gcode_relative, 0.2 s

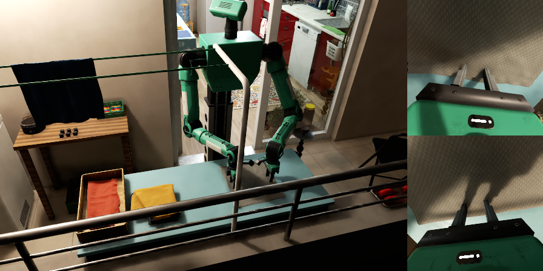R 531 -108 814, 0 -1 -100, 100 -1 0, 40. L 533 107 814, -1 1 -100, -100 1 1, 40. Base. Camera 1685 -582 2013, -79 21 -58, 25 97 1

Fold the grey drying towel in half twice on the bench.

T1 G91 G1 X-0.5 Y-0.1 Z-2.3 A0.0 B0.0 C0.0 S29.9
T2 G91 G1 X0.0 Y0.0 Z0.0 A0.0 B-0.2 C0.0 S30.7
